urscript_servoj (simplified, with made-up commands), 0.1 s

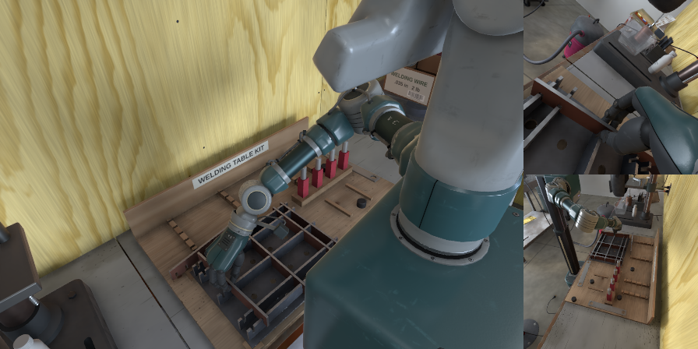R joints 84 40 -117 108 105 -25 -42, 415 12 75, -1 9 -100, -1 100 9, 4, tips 16 38 124, 24 57 125, 7 57 125, -10 42 57, -21 38 54. Torso joints 793. Base. Camera 17 239 749, 58 -53 -62, -70 -71 -6
servoj([1.4632, 0.6969, -2.0470, 1.8797, 1.8386, -0.4286, -0.7270])
rq_move(245)
set_thumb([0.016, 0.038, 0.124])
set_index([0.024, 0.057, 0.125])
set_middle([0.007, 0.057, 0.125])
set_ring([-0.010, 0.042, 0.057])
set_little([-0.021, 0.038, 0.054])
set_torso([0.793])
set_base([0.000, 0.000, 0.0000])

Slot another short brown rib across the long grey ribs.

servoj([1.4622, 0.6975, -2.0470, 1.8792, 1.8397, -0.4298, -0.7288])
rq_move(234)
set_thumb([0.016, 0.037, 0.124])
set_index([0.024, 0.059, 0.125])
set_middle([0.007, 0.059, 0.125])
set_ring([-0.011, 0.041, 0.057])
set_little([-0.020, 0.038, 0.054])
set_base([0.000, 0.000, -0.0001])
